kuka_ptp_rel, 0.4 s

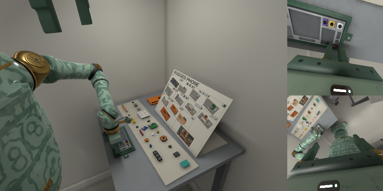R joints 148 -3 -94 63 -89 135 -159, 344 54 598, 0 0 -100, 0 -100 0, 110. L joints 43 65 -82 128 -157 87 68, 275 268 29, -1 -1 -100, 44 -90 1, 18. Torso joints 378. Base. Camera 479 -217 603, -9 86 -50, 100 5 -8

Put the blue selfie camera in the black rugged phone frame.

L: PTP_REL {A1 3.83, A2 1.28, A3 2.20, A4 1.01, A5 4.18, A6 3.36, A7 -3.47}
